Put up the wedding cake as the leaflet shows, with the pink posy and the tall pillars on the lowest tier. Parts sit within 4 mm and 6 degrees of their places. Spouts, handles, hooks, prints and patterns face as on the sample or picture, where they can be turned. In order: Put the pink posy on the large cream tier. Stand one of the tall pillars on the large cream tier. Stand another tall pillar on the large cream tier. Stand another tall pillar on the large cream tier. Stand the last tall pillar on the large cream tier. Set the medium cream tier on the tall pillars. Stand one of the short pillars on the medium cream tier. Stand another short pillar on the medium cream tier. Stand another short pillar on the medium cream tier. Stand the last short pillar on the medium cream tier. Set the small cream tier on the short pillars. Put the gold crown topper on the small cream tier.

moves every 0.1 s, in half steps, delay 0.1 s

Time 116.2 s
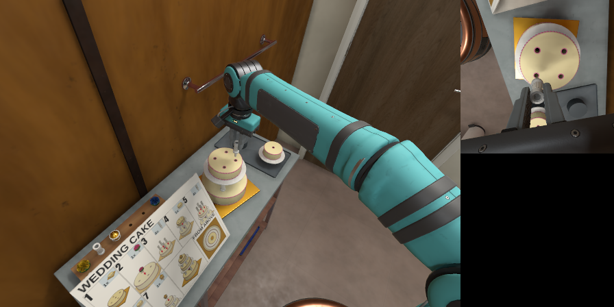C546 R512629386500600500418500557018

hold
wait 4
R499498496
hold
hold
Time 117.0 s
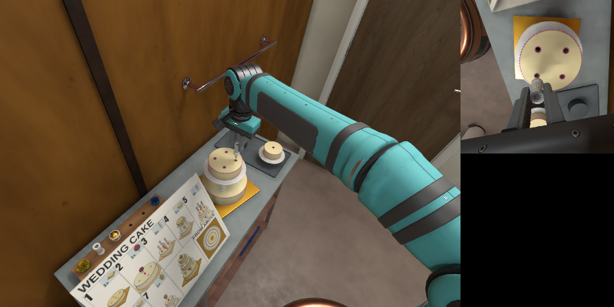C546 R513629386500600500418500557018

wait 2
R500506497
R500516497
R500522497
R500526497
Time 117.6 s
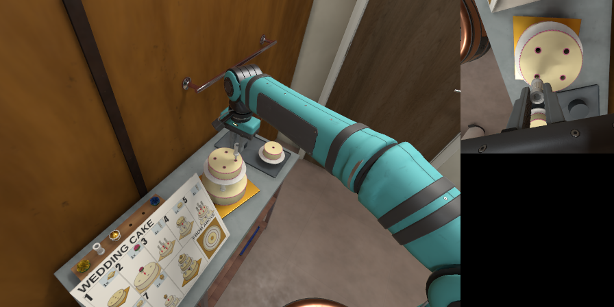C546 R513631386500600500418500557018

R500530497
R500536497
R500528497
hold
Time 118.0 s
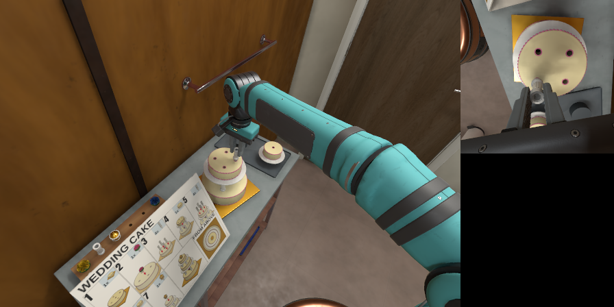C546 R513636386500600500418500557018

hold
hold
hold
R500498497500500500521
hold
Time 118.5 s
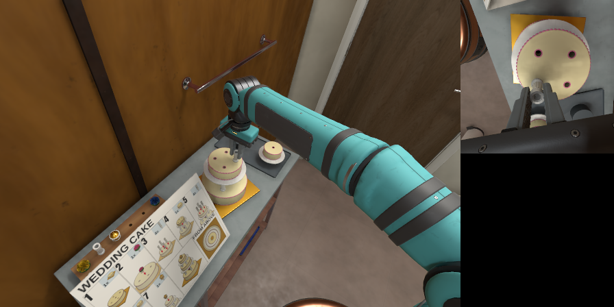C546 R513638386500600500418500557018

hold
hold
R500484497
R500462497
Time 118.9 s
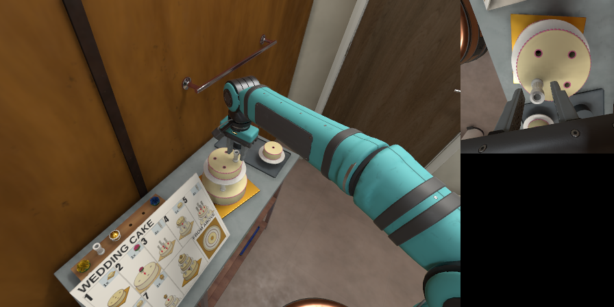C546 R513637386500600500418500557039

R487442492501496502500
R461434483502492506500
R427444472504486509500
R397462461506480516500
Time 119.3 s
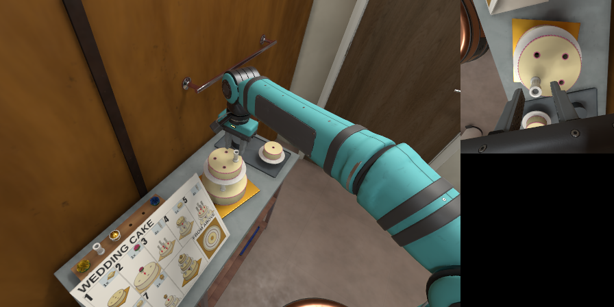C546 R508629384498600501416498554039

R377482453506476517500
R369496446507474519500
R368506441504474519500
R370514436502472517500
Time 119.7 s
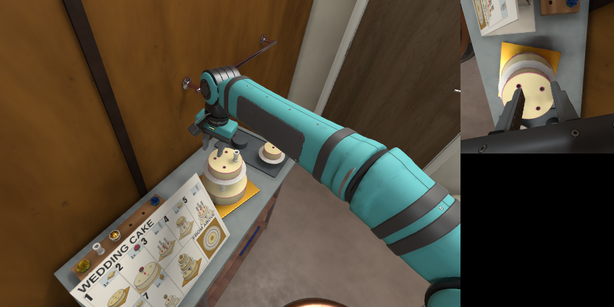C546 R488627376488599503410488542039

R375522431497470512500
R379532426493470509500
R387542421489470506500
R394550415486470503500
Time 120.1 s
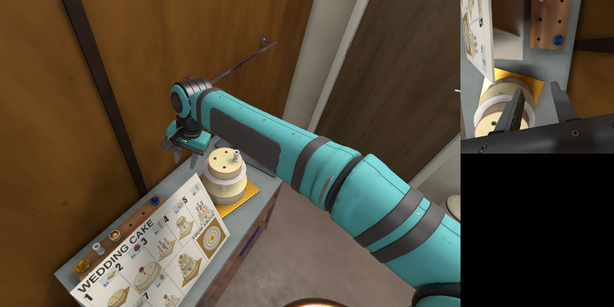C546 R468632366483599498405484528039

R403558412483468499500
R411566409480468493500
R419574407476468491500
R427578405473468486500
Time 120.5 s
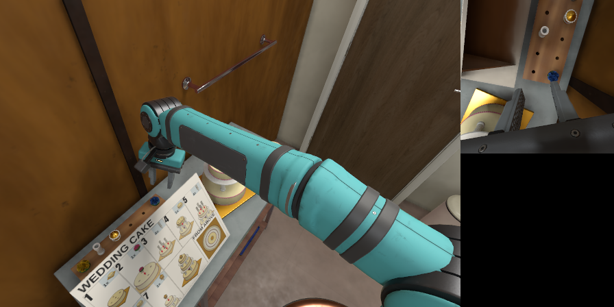C546 R452644350488598484401490510039

R433580406472468485500
R437580407472468484500
R446576419477474487500
R462568440482480490500
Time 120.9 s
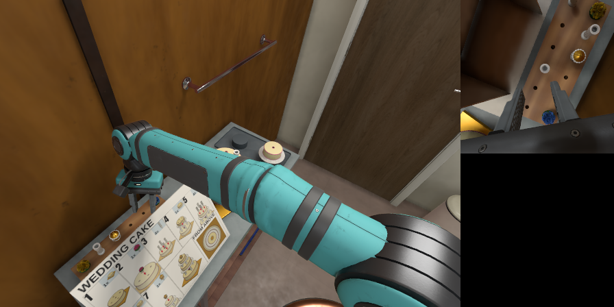C546 R442657336500595470400498494039

R479552463
R491528481494494498500
hold
hold
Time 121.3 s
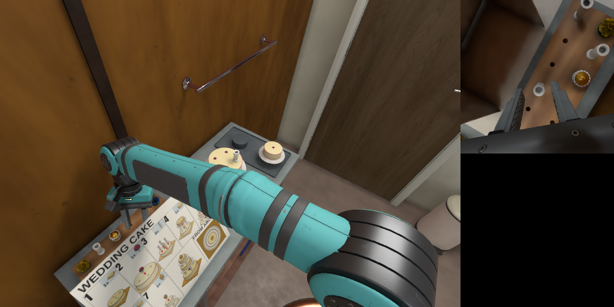C546 R440662333503594466400500491039

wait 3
R502498500
hold
hold
R504522502
R504544502
R504556502
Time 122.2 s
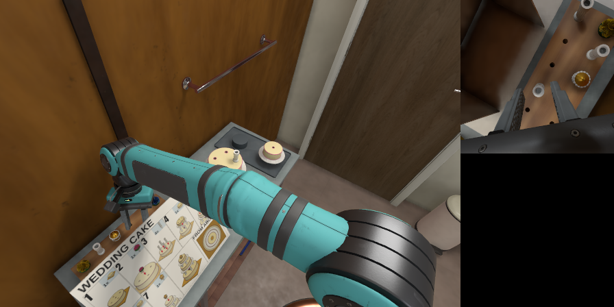C546 R440665333503594466400500491039

R502552500
R502534498
hold
hold
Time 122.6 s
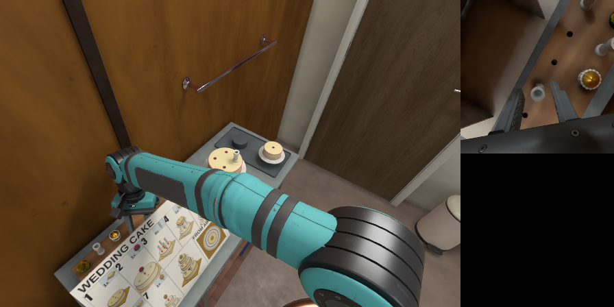C546 R440672333503594466400500491039

R502500498500500500477
hold
hold
hold
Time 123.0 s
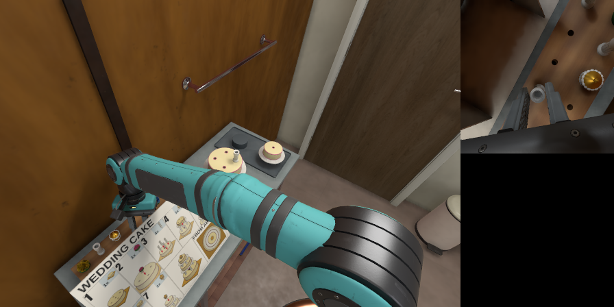C546 R440672333503594466400500491018

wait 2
R500474500500500500495
R500450500
R500426500
R506414502500502500500
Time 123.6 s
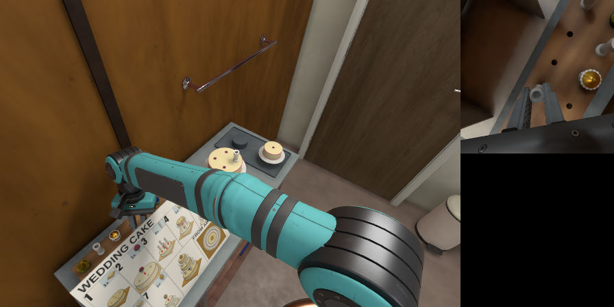C546 R440668333503594466400500491018

R523410520500512500500
R543410543500526502500
R564414568500538504500
R578418582500544504500
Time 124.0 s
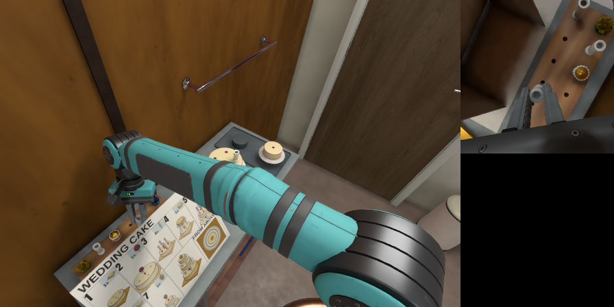C546 R444654337500594466400499499018

R583420589500548504500
R585424592500548504500
R588428593500546502500
R592432593499540502500
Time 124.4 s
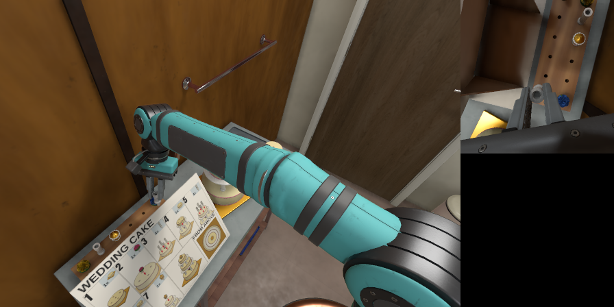C546 R458640354487594467404497528018

R596438594500532500500
R599442596500524500500
R603450595
R607456594
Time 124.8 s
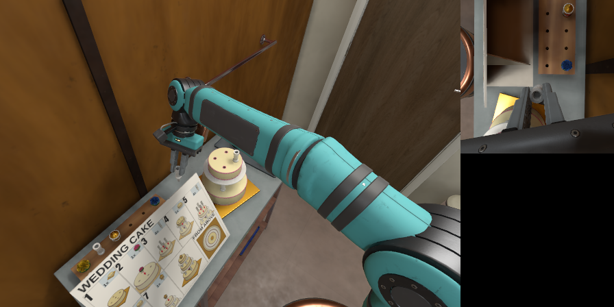C546 R474631369482593469409496542018

R611466595501496497500
R613472594500488496500
R615480593500478496500
R611488587499472494500
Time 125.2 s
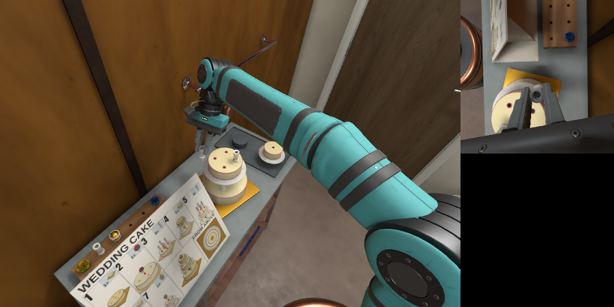C546 R489627383484594469408497540018

R593504569500474496500
R568516549500478496500
R539518527
hold
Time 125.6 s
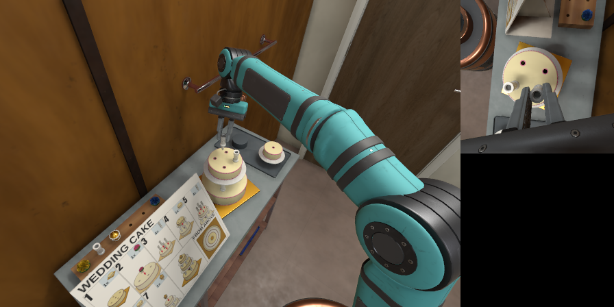C546 R503628394490594467404499527018

hold
hold
hold
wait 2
R499498496
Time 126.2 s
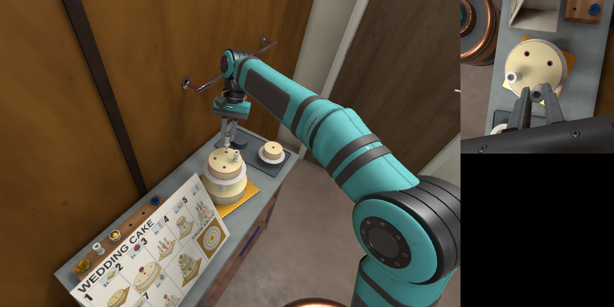C546 R505629395491594467403500526018

R498498494
hold
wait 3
R501506498
R501516498502500499500
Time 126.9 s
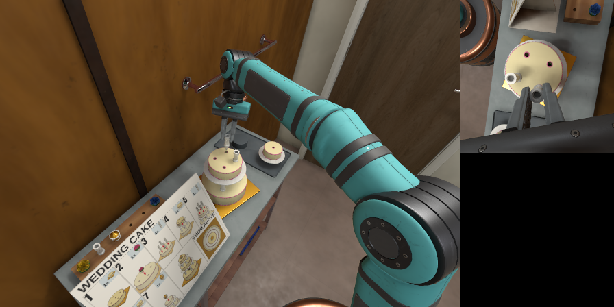C546 R504629395491594467403500526018

R501524498
R501528498
R501532498
R501536498
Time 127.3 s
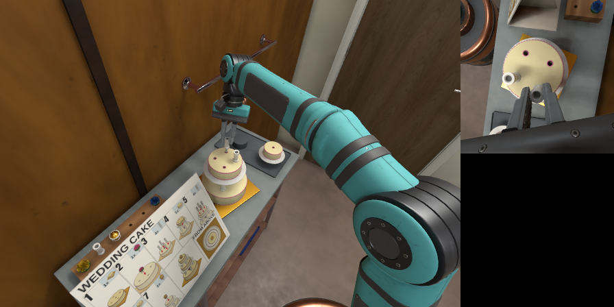C546 R505633395491594467403500525018

R499528498
hold
hold
hold
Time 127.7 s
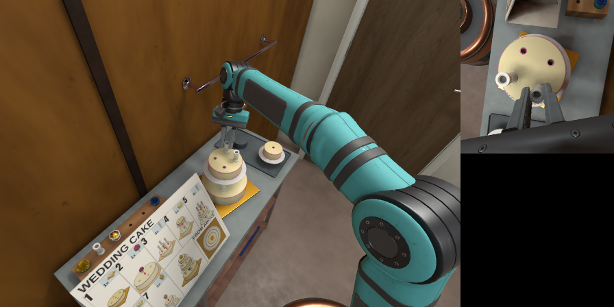C546 R504638395491594467403500526018

R501498498500500500522
hold
hold
hold
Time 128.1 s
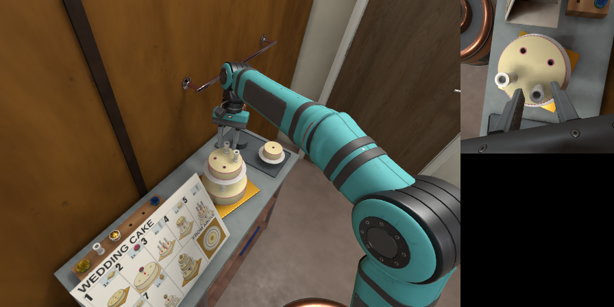C546 R505638395491594467403500526040

R499492496
R499472496
R496448495
R483430482502502499500
R461430465504504499500
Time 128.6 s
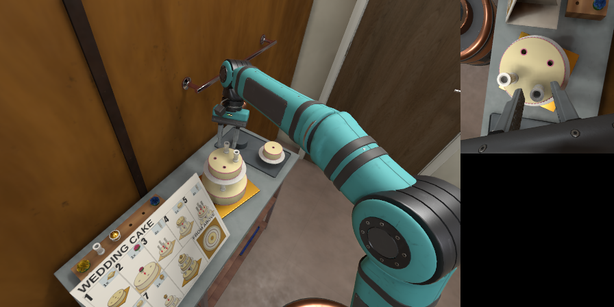C546 R504633394491594467403500526040

R434458442507508496500
R412492426509510495500
R400520417511510495500
R395532414511512496500
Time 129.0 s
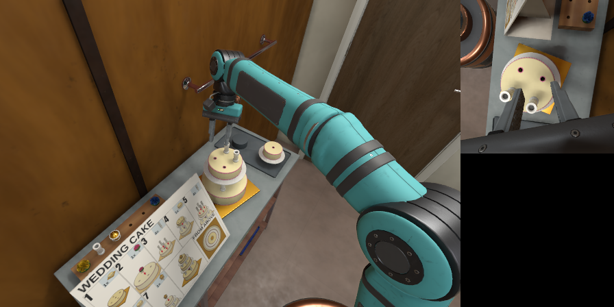C546 R494628386492595471404501529040

R393534413511512496500
R393536410509512497500
R392538409509512497500
R393538411509512496500
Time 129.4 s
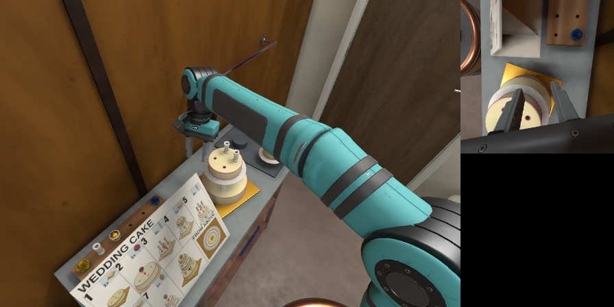C546 R477634372493597477407502536040

R392536410511512496500
R393536411511512495500
R393536412512510497500
R394536412512512497500
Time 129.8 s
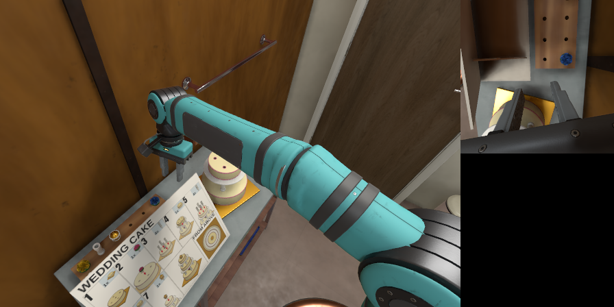C546 R457641357495599484409502542040

R393536411510512497500
R393538410510512497500
R393538411510512497500
R394538412512510496500
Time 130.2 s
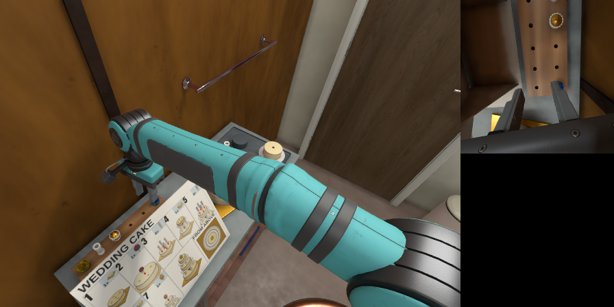C546 R442646345496599490412501548040

R394536413510510494500
R393536411510512497500
R395538413510512497500
R403540419510510496500
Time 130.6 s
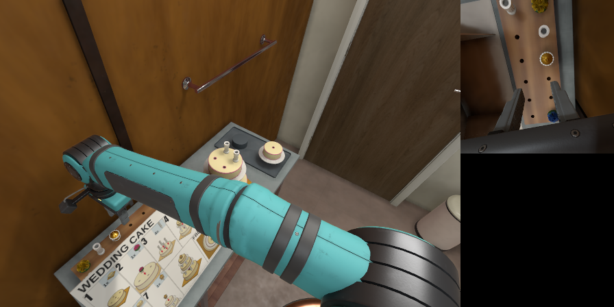C546 R423654329499600497416501554040

R425546439508508497500
R452550460
R477538480
hold
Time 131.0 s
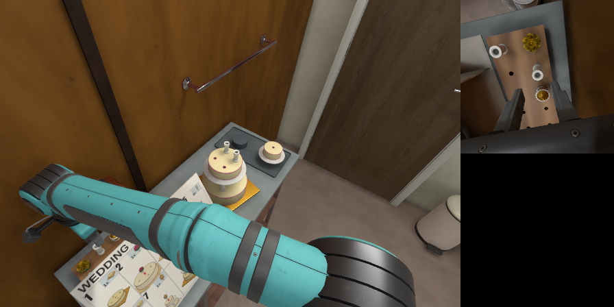C546 R413660321501600500418500557040

R499506496
hold
hold
hold
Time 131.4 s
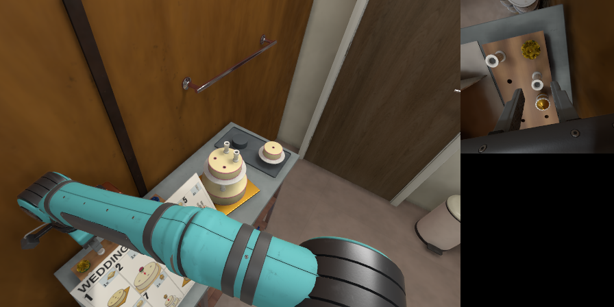C546 R412662321500600500418500557040

hold
hold
R504496502
R505496504
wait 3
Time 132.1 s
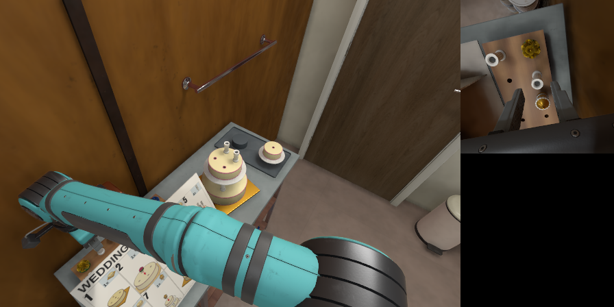C546 R413662321500600500418500557040

hold
R502520499
R502542499
R502556499
R500552500
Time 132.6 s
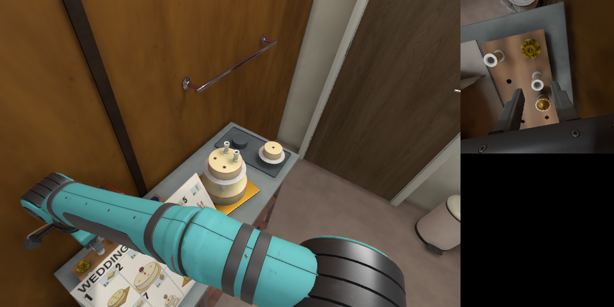C546 R413667321500600500418500557040

R502534499
hold
hold
R503500501500500500476
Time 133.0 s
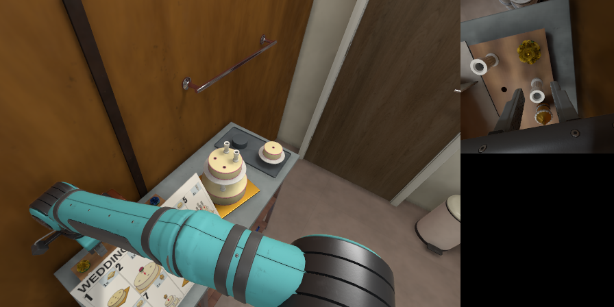C546 R413672321500600500418500557040

hold
hold
hold
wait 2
R502476499500500500495
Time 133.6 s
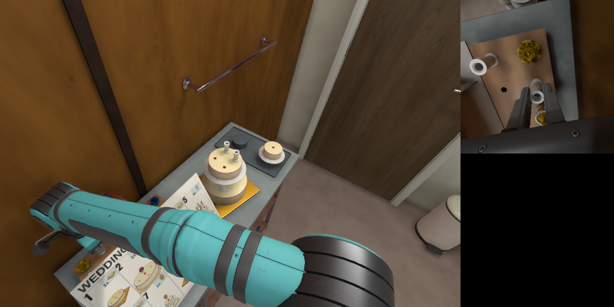C546 R413672321500600500418500557018

R502452499
R502428499
R504416502
R520410515500502500500
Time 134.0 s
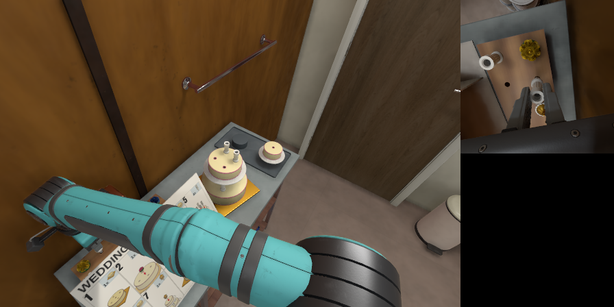C546 R413662321500600500418500557018

R537408533
R565416555498504501500
R582426572
R595436582498504501500
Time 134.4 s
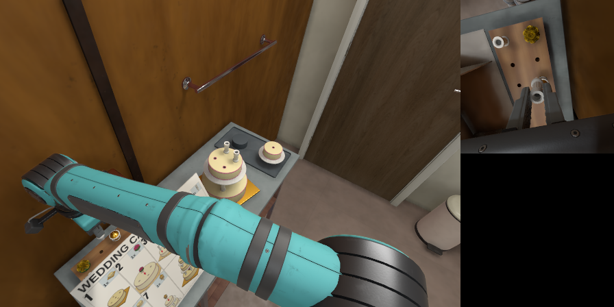C546 R420650328500600500419500558018

R600440586500504500500
R602440587500504500500
R602440589500504500500
R604442587500504500500
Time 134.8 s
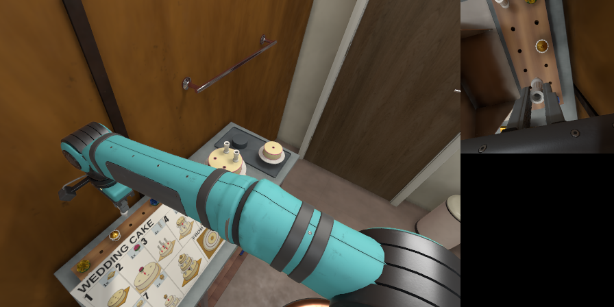C546 R436641342499600499420500560018

R605444587500504500500
R609448581
R612452578
R617458574
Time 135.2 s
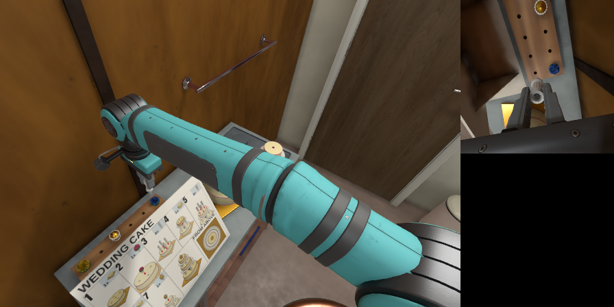C546 R453633355499600498421500561018

R621462571
R625468567
R629472562502498499500
R632480557502496499500
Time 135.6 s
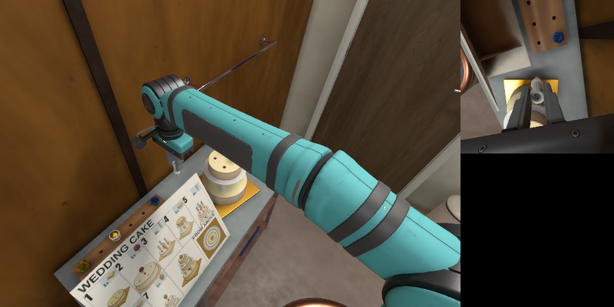C546 R475627368499600498421500561018

R634484553502494499500
R635490548503494498500
R628496541503494498500
R604508530
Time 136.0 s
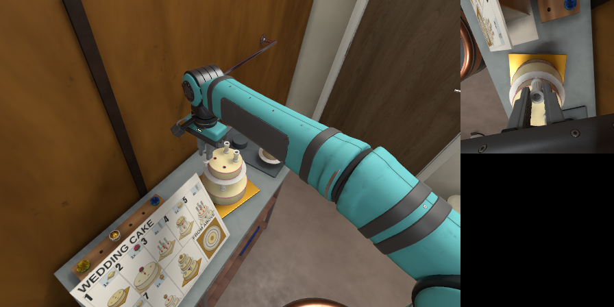C546 R496626376499600499419500558018

R576518519502496499500
R543518511
hold
R507502500
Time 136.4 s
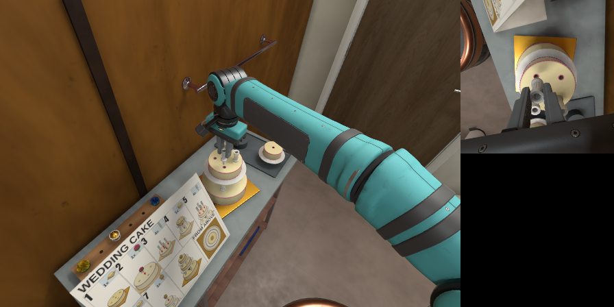C546 R503629378500600500418500557018

hold
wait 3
R498498494
hold
hold
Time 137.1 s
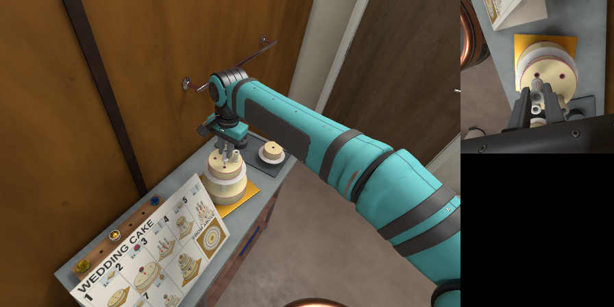C546 R503629378500600500418500557018

hold
hold
R501506497502500499500
R502516496
R502524496
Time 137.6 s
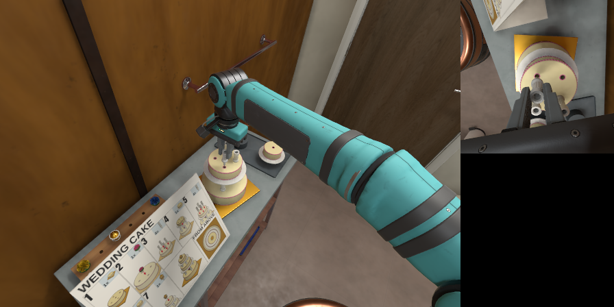C546 R503631378500600500418500557018

R503528498
R502532499
R500536500
R501528497
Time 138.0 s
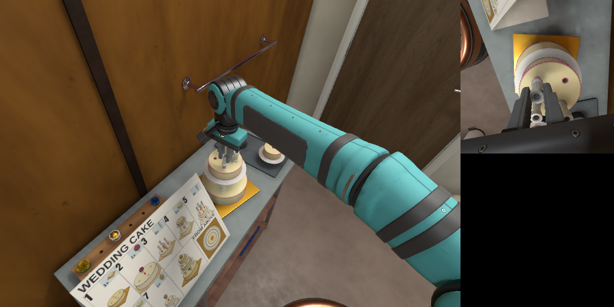C546 R503636378500600500418500557018

hold
hold
hold
R501498497500500500521
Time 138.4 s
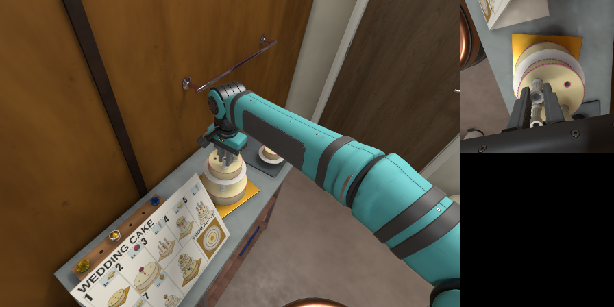C546 R503638378500600500418500557019

hold
hold
hold
R501492497
R499472498
